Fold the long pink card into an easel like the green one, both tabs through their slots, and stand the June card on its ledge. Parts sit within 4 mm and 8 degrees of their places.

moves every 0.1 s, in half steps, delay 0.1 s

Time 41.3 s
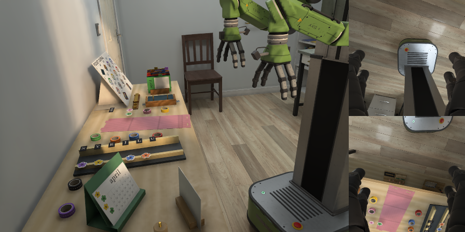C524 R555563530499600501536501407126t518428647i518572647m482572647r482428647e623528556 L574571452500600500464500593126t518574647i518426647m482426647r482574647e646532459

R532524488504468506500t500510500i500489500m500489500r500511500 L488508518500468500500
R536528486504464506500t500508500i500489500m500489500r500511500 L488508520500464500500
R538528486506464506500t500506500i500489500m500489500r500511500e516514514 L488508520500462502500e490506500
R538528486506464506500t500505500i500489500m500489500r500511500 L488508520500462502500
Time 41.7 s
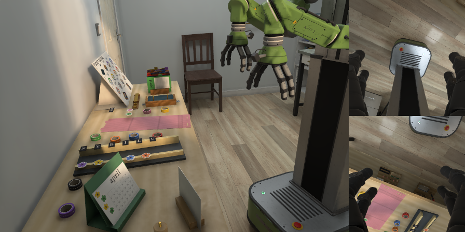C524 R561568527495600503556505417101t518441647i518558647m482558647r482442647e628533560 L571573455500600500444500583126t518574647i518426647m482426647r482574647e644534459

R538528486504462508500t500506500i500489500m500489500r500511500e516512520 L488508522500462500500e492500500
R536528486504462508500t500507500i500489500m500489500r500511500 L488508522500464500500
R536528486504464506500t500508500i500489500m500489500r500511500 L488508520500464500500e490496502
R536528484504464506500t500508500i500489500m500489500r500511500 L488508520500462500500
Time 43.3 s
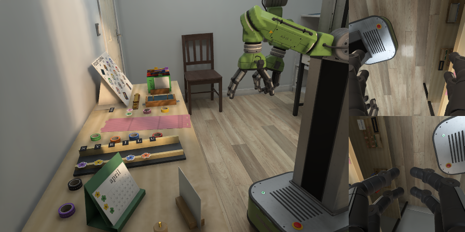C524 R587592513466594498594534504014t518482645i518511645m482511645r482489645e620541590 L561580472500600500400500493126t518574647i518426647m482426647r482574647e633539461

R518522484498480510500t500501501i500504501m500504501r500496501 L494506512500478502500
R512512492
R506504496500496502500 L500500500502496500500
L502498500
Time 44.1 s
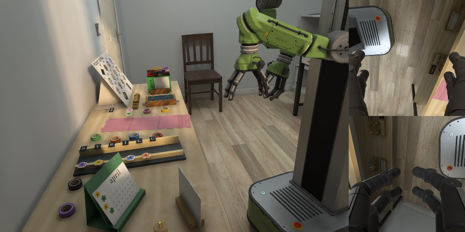C524 R591597509460591492590541517018t518483647i518517646m482517646r482483646e613542591 L559581474500600500403500476126t518574647i518426647m482426647r482574647e631541462

B514495493
B525491487
B535488482
B544484477
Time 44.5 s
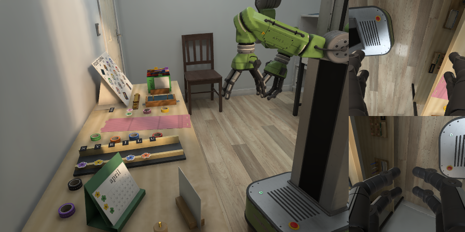C524 R585597511459591493590542515018t518483647i518517646m482517646r482483646e606542592 L552580477499600500402499479126t518574647i518426647m482426647r482574647e620541462

B551481473
B556479470
B559478469
B561477468
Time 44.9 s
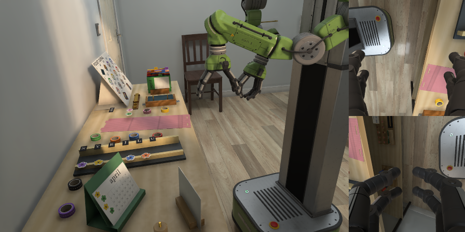C524 R564597516459591496591541509018t518483647i518517646m482517646r482483646e594542595 L529581484500600500401500486126t518574647i518426647m482426647r482574647e600541465

B561477468
B559478468
B556479470
R502498500 B551481473
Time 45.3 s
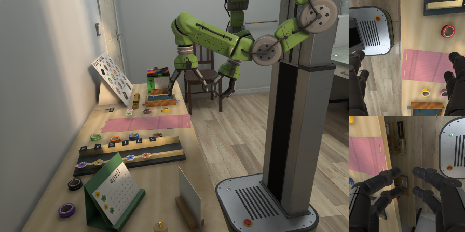C524 R535597526459591500591541499018t518483647i518517646m482517646r482483646e571542603 L497581498500600500400500496126t518574647i518426647m482426647r482574647e562541472

B544484477
B536487481
B526491486
B516494492
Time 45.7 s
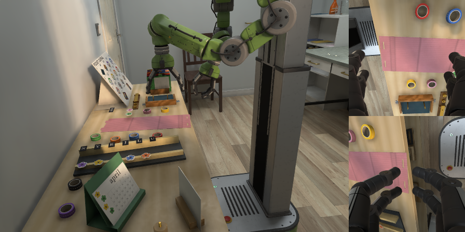C524 R517597534460591503591541494018t518483647i518517646m482517646r482483646e559542608 L477581509500600500400500502126t518574647i518426647m482426647r482574647e544541478

hold
hold
hold
hold
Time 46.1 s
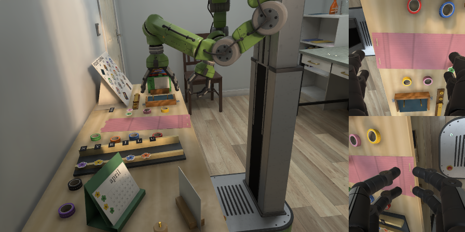C524 R515597535459591503591541493018t518483647i518517646m482517646r482483646e558542608 L475581510500600500400500503126t518574647i518426647m482426647r482574647e542541478

hold
L496502500
hold
hold
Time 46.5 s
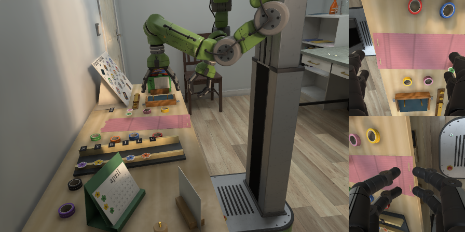C524 R515597535459591503591541493018t518483647i518517646m482517646r482483646e558542608 L475581510500600500400500503126t518574647i518426647m482426647r482574647e542541478

hold
R506514490500496506500 L504516500
R510534482500492512500e468522500 L502538502e502508500
R514558472500488520500 L500562506
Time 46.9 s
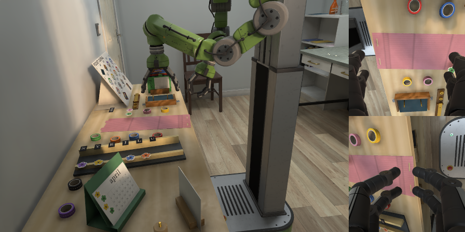C524 R515598535458591503590542494018t518483647i518517646m482517646r482483646e557542608 L475582510500600500400500503126t518574647i518426647m482426647r482574647e542542478

R514576468500486524500 L500578508
R514588470500486526500 L500584508
R512592476500486524500 L502586508
R510576482498490518500 L502586508
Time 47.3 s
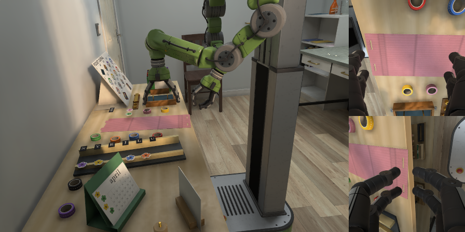C524 R517615528442581499581558503018t518483647i518517646m482517646r482483646e545550603 L475599512501600499400501503126t518574647i518426647m482426647r482574647e543549478

R508554488498494512500 L502582508
R506528494498496506500 L502568506
L502550504
L502528502
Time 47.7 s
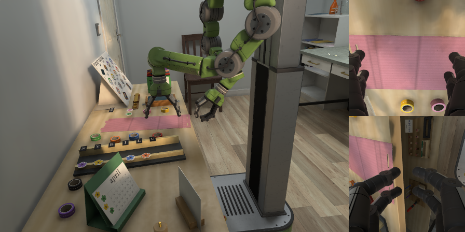C524 R518625526435576495576565506018t518483647i518517646m482517646r482483646e543552600 L475615513500600500400500503126t518574647i518426647m482426647r482574647e543553478

hold
hold
hold
hold
hold
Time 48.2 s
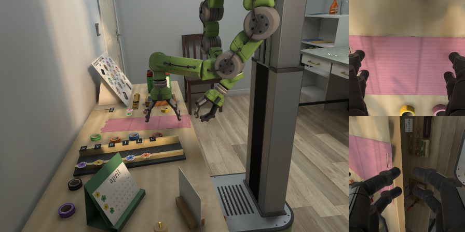C524 R518624526436577495576564506018t518483647i518517646m482517646r482483646e543552600 L475617513500600500400500503126t518574647i518426647m482426647r482574647e543553478

hold
L502498498
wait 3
R500500500e502490496 L500506500500498500500e500490500
L500514500
R500502500 L500524502
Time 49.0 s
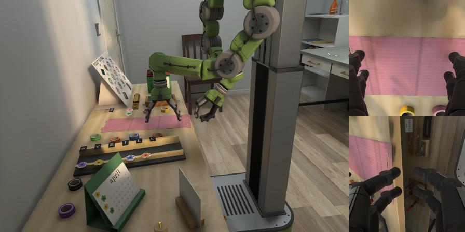C524 R518624526436577495576564506018t518483647i518517646m482517646r482483646e543551600 L475618513500600500400500502126t518574647i518426647m482426647r482574647e543552478

R498504500 L500532500
R496504500 L496526500
R496504500 L498520500
R496504500 L502510500
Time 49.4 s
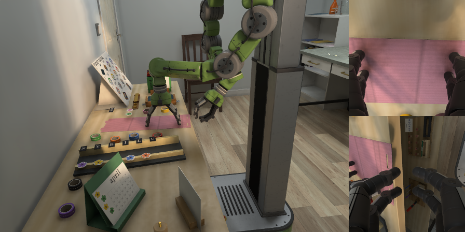C524 R517625526436577495576564506018t518483647i518517646m482517646r482483646e543551600 L474624514500600500400500502126t518574647i518426647m482426647r482574647e543553479

R496504498 L506504496
R496504498 L514504492502496500500
R494502500 L522504486500494500500
R494500500 L530504482500494500500
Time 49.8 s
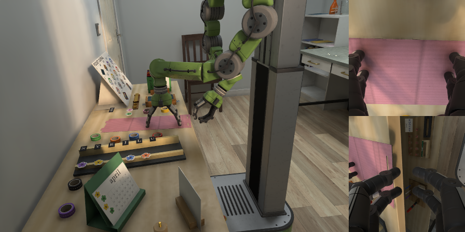C524 R516626526436577495576564506018t518483647i518517646m482517646r482483646e544551600 L476624513500600500400500500126t518574646i518426647m482426647r482574646e544553478

R494500498 L536504480500494500500
R492500498 L538504480500492500500
R490500498 L538504480500492500500
R488498498 L532504482500492500500
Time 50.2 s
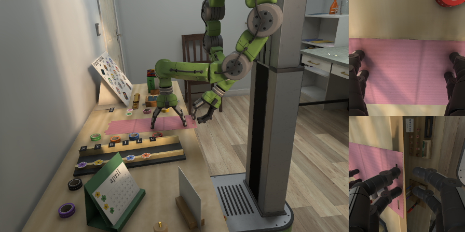C524 R514627526436577495576564506018t518483647i518517646m482517646r482483646e546551600 L482624509500600501400500495126t518574646i518426647m482426647r482574646e551554474

R490498498 L526504486500494500500
R492500498 L518504492t500499500r500499500
L512504496
hold
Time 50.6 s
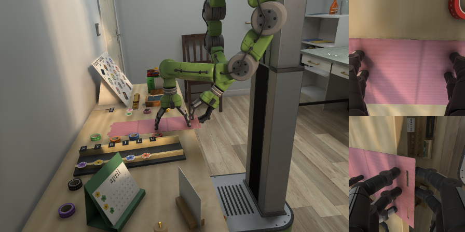C524 R512627526436577495576564506018t518483647i518517646m482517646r482483646e547551600 L485624507500600501400500492126t518574646i518426647m482426647r482574646e554554472

Lt500499501r500499501
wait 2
R498498500 L504506498r500498501
R496496502502502500500 L504506500
R498494502 L504508500t500498500
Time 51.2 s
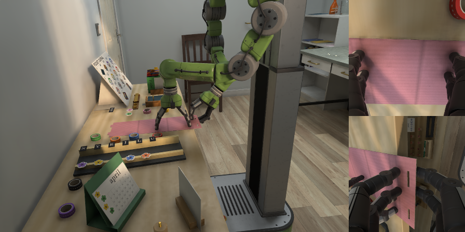C524 R512626526436577495576564506018t518483647i518517646m482517646r482483646e548551601 L485624507499600501400500492126t518574647i518426646m482426647r482574647e554554472

R500492500
R500486500
R500478500 Li500501501
R498474500 Lt500499501m500501501
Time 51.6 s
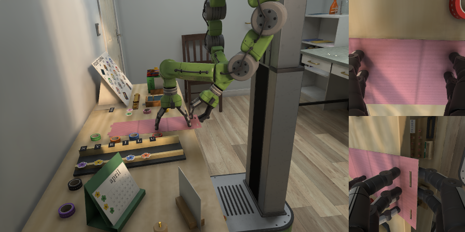C524 R512624526436577496576564506019t518483647i518517647m482517647r482483646e548551601 L485624507500600501400500493126t519574646i518425646m482426646r482574647e554554473

R496472500 Li500502501r500499500
R492474498 L506508500
R488476498i500498499
R486480498i500497499m500497499 Lm500502500
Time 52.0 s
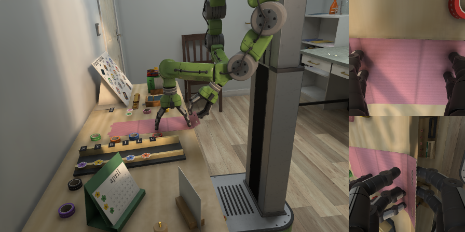C524 R510619526436577496577564506020t518483647i518519647m482519647r482483646e549550602 L485624507500600501400500493126t519574647i518425646m482426647r482574647e554554473

R484482498 Li500503501
R482486498i500496499
R482490498m500496499
R484492498i500496499
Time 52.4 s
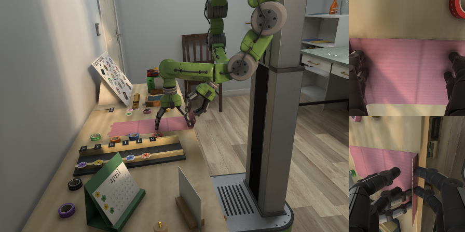C524 R508616526436577496577564506020t518483647i518519647m482519647r482483646e551549603 L485624508500600501400500493126t519574647i518426646m482426646r482574647e554554473

R488494498i500496499m500496499
Ri500496499m500496499
R502502500 L506506500
R512506500i500497499 L506504500t499499500
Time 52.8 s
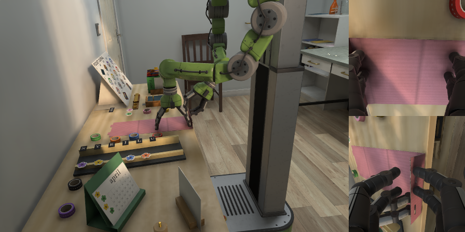C524 R505615526436577496577564506018t518483647i518517647m482517647r482483646e553549602 L485624508500600500400500493126t519574647i518426646m482426646r482574646e554554473

R522510502m500497499 L510504500m500501501
R528512502 L518504500
R532516502m500499499 L528504500
R536522502i500501500m500501500 L538504502t500499500m500499500
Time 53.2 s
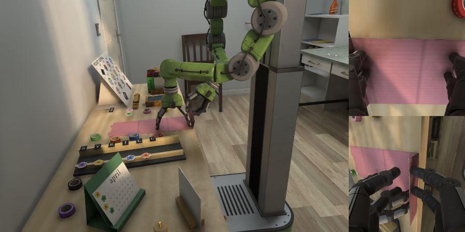C524 R510617526436577496576564506016t518483647i518514646m482514646r482483646e548550602 L487624508500600501400500493126t518574646i518428647m482428647r482574646e556554472

R538526504i500502501 L546504501
R536526504 L546504501i500499499m500498499r500499500
R530526504m500501500 L542504502m500497499r500500501
R518524500i500501500 L534504502t501500500r500501500
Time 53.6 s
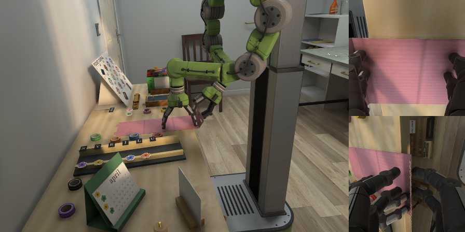C524 R517622527435576496576565506017t518483647i518516647m482515646r482483646e543551600 L495624508500600501400500492126t518573646i518428647m482428647r482574647e562553468

R508520500m500501501 L526502500i500498500m500497499
R498512500 L514494498m500498499
R492506500 L500486498t500500501i500498500r500499500
R490502498 L470488498m500500499
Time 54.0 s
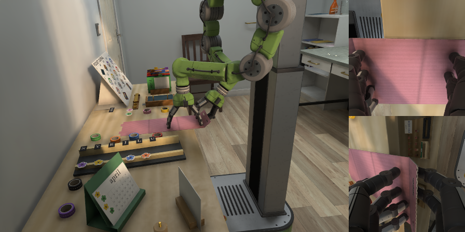C524 R518626527436576496576564505018t518483647i518517647m482517647r482483646e543551599 L499623508500600501400500493126t519574646i518426647m482425646r482575647e564553467

R492500498 L448496497498500502500m500501500
R494500498 L450502497
R494500500 L466506496500500502500r500501500
L482510498
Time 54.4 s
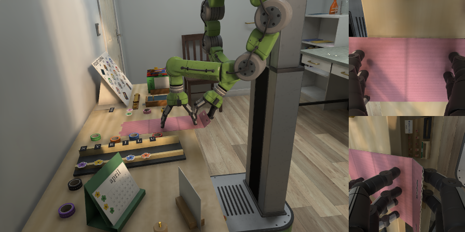C524 R516626526436577496576564506018t518483647i518517647m482517647r482483646e544551600 L491623508499600500400499493126t518574647i518425647m482426646r482573647e559553470

L494512498500500502500t500500499
L500508500
Li500502501
hold
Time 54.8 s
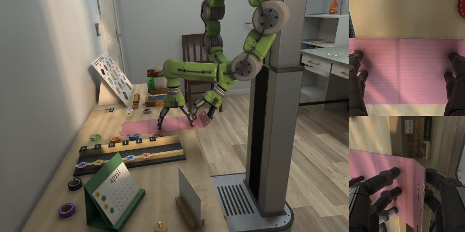C524 R516626526436577496576564506018t518483647i518517647m482517647r482483646e545551600 L488624508498600500400498493126t518573647i518424646m482425646r482574647e557554471

Li500503501m500502501
L502506498
R500498498498498500500 L502510498500498502500i500504501r500499500
R498496498498496500500 L502514500
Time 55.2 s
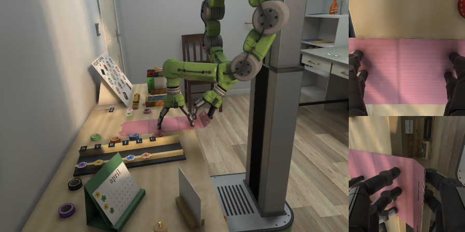C524 R516626526436577496576564506018t518483647i518517647m482517647r482483646e545551600 L488624508499600500400499492126t518574646i518424646m482424646r482574647e557554471

R498492500500496496500 L504516500m500504502
R498490500500498492500 L504518498i500506502
R496486500500500486500 Lt500501501
R494486500502500482500 Li500507503m500505503
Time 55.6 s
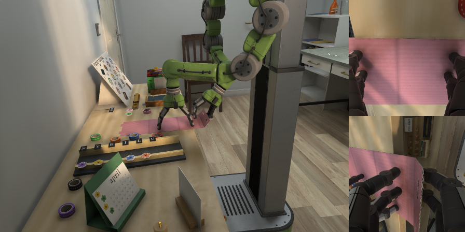C524 R516625526439579494579561507019t518483647i518518647m482518647r482483646e547550602 L488625508499600501400499492126t518574646i518423645m482423646r482574647e556554471

R492486500504500474500m500499499 Lm500506503
R488486500504500470500t500498500i500499499m500500498r500497500 Li500508504
R484486498504500468500t500497500i500500499m500500498 Lm500507502
R482490498504500468500i500499498 Lt500500499i500509503
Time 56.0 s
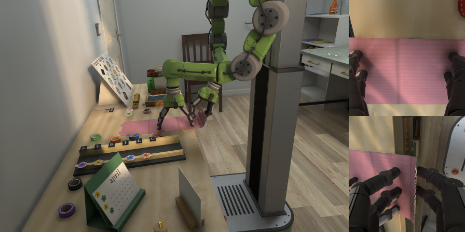C524 R514623526455589496589546508023t518482647i518521648m482521648r482482646e556549602 L488624508499600501400499492126t519574647i518424646m482424646r482574647e556554471

R480492498502500470500 Lt500500499i500509503m500507502
R482494498502500474500t500498500i500498498m500498498r500497500 Lm500507503
R492496498502500478500i500497498m500497498 Li500509504m500508503
R506500498502500484500i500496498m500496498
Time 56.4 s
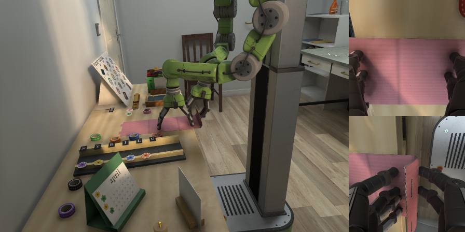C524 R512622526472596497596528508029t518480647i518524647m482524647r482480647e562550596 L488625508499600501400499492126t519575646i518424646m482425646r482575646e556554472

R518504502502500488500i500495498m500495498 Li500510504
R524508504502500490500 Lm500508503r500498501
R522508504502500490500
R518508502502500492500i500500501m500500501 L504514498i500511504m500508503
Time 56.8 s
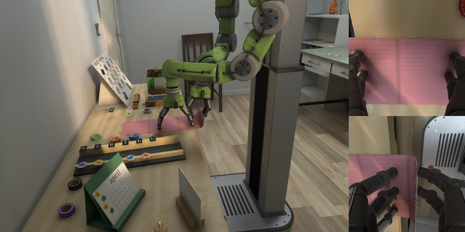C524 R516623526482598498598518508026t518478647i518520645m482520645r482478647e562550595 L488625508500600500400500492126t519575646i518425646m482425646r482575646e556554472

R508506500500500494500i500502501m500502501 L504504498t500498501m500509503r500497501
R504504500500500494500 L502494498500498502500t500495501i500509502m500508502r500495501
Rm500501501 L496476498500498500500t500490500i500510500m500509500r500490500
R500502500500500496500 L490458498500500498500t500488500i500510499m500510499r500488500
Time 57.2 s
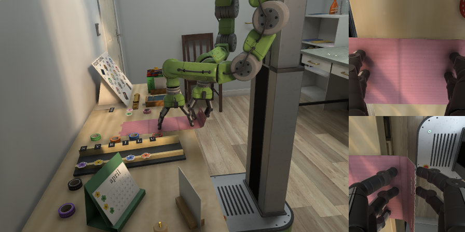C524 R518624526486599498599514508027t518478647i518522646m482522646r482478647e563550594 L489623508500600500400500491125t519572647i518431648m482431648r482572647e556554472

R502502500500500500500 L474440496500500496500t500490499i500507498m500508498r500489499
R502502500 L456426496500500494500t500492500i500509499m500509499r500489500
R502504500500500506500 L436418495500500492500t500494500i500510500m500511500r500488500
R502506500500500510500 L428416493500500488500t500494500i500512500m500512500r500488500
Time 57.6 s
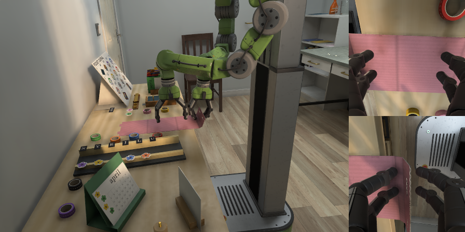C524 R518624526486599498599514508027t518478647i518522646m482522647r482478646e562550594 L482611507503600501400504491101t519559646i518443647m482443646r482557647e548550475

R504508502500500514500 L422418493502500488500t500494500i500512500m500512500r500488500
R504510502498500516500 L420422493502500488500t500493500i500511500m500512500r500488500
R504510500498500520500 L424430493500500488500t500492500i500512500m500512500r500488500
R506512500498500524500 L430438493500500486500t500492500i500512500m500512500r500488500
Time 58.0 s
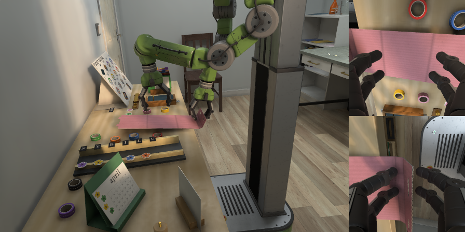C524 R518626527476597498597524508027t518478647i518522646m482522647r482478646e560550599 L466594505512599502401512491079t519551647i518456647m482457647r482543647e528541481

R506512500498500526500 L436448493500500486500t500491500i500512500m500512500r500488500
R504514500496500526500 L436452495502500486500t500491500i500512500m500512500r500488500
R502514498496500526500e480504508 L440458495502500488500t500490500i500512500m500512500r500488500e420430509
R504512500498500526500e462506502 L442462493502500488500t500488500i500512500m500511500r500489500e422426509
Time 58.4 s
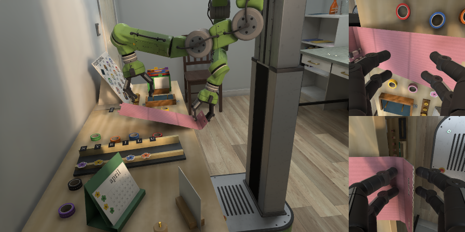C524 R518628527461592497592539508027t518479647i518522646m482522647r482478646e554550602 L454585505521598502403522492058t519542647i518468647m482469647r482531647e515531483

R504510498498500524500e464506496 L450468493500500488500t500488500i500506500m500505500r500495500e428430507
R504510498498500522500t500499499e470506492 L456470494500500488500t500488500i500505500m500505500r500496500
R502508498498500516500e480504490 L464476496502500492500i500501500m500501500r500499500
R502506500498500512500 L472480496502500494500t500488497i500521493m500521493r500479493
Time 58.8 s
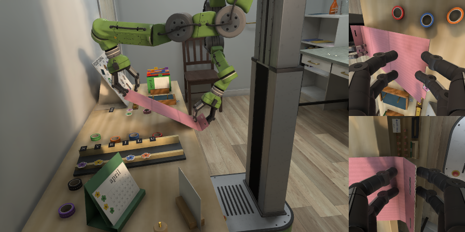C524 R518630526444583496582556507028t518478646i518522646m482522647r482478646e546552601 L442577504532595503406532492032t519526647i518479647m482478647r482522647e496515485

R502504500500500508500 L486488496t500498500i500501500m500501500r500499500
Rt500500501 L494494498500500498500t500497499i500504499m500504499r500496499
Lt500501502i500491503m500491503r500509503
R502500500500500500500
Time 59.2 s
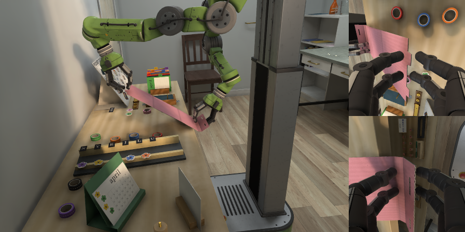C524 R518631527440580495580560507028t518477646i518522646m482522647r482478646e545552600 L439575503534594503407535492019t519520646i518485645m482485645r482515645e493512485

Lt500500501
hold
Rt500501500 Li500499500
hold
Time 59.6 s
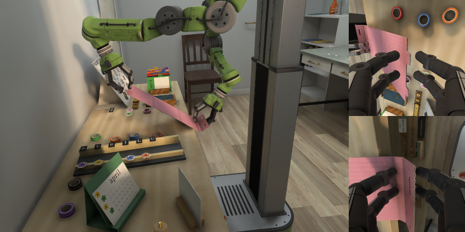C524 R518631527440580495580560507028t518478647i518522646m482522647r482478646e545552600 L439575503534594503406534492024t519520647i518481647m482480647r482520647e493512485

L504500498t500496500i500504500m500504500r500496500
L506506498t500495500i500505500m500505500r500495500
L508514498500502502500t500495500i500505500m500505500r500495500
L512520498t500495500i500506500m500505500r500495500
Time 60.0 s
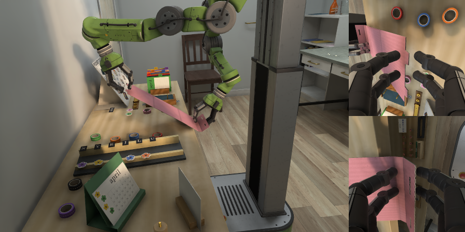C524 R518631527440580495580560507027t518478647i518522646m482522647r482478646e545552600 L439576503534594503406534492017t519516647i518484647m482484647r482517647e493513485

Rt500500499 L516522500t500495500i500506500m500505500r500495500
L520518500t500495500i500506500m500505500r500495500
L522514500t500495500i500506500m500505500r500495500
Rt500499500 L516508500t500495500i500506500m500505500r500495500
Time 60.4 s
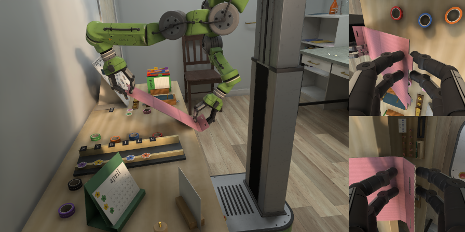C524 R518631527440580495580560507027t518479646i518522646m482522647r482478646e545552600 L442580503533594503406534493005t519511647i518490647m482489647r482511647e497517485

Lt500500499i500500499m500505500r500494500
L502500500t500497499i500503499m500502499r500498499
Rt500495501i500505501m500505500r500494501 Lt500492496i500512494m500510495r500490495
R498498500r500493501 L500498500t500486494i500520491m500517491r500483491
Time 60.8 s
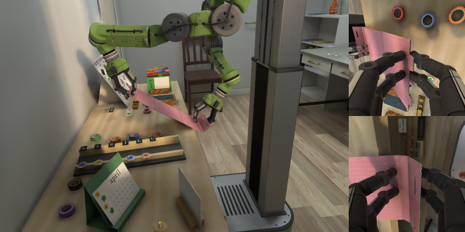C524 R518631527440580495580560507028t518478646i518522646m482522647r482479646e545552600 L443581503534594503406534493004t519510647i518490647m482491647r482509648e498518485

R494496500r500492501 L500494500t500484492i500523488m500522488r500479488
R490492502500500502500t500498500i500502500r500493501 L496490498t500486493r500480489
R484488504r500494501 L494490498
R480486506 L492488498m500519490
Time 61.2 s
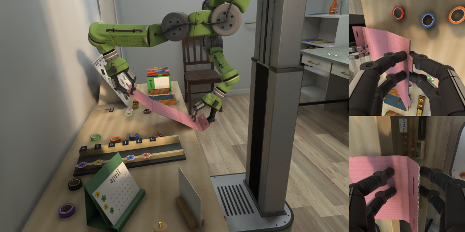C524 R516630527439579495579561507037t518473647i518526647m482527647r482472647e546551601 L443580503534594503406534493000t519507646i518493646m482493646r482507646e496517485

R478484506 L492488500500500502500
R478482504r500499500 L490486500
R480482504500500496500r500502500 L492488500
R482486502502500490500r500503499 L492492498500500504500
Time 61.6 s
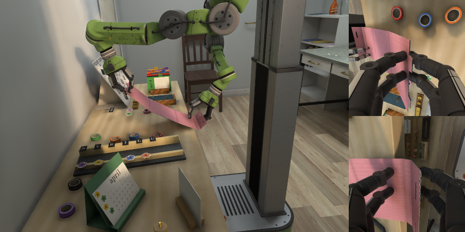C524 R512626528440580495580560507038t518473647i518527647m482527647r482469647e550550604 L440578503533594503406534493000t519507646i518493646m482493646r482507646e495515485

R484488500502500482500r500504499 L490498498
R484490498502500472500 L490506498500500504500
R484490498504500466500 L490510500
R484492496504502462500 L492512500500502504500
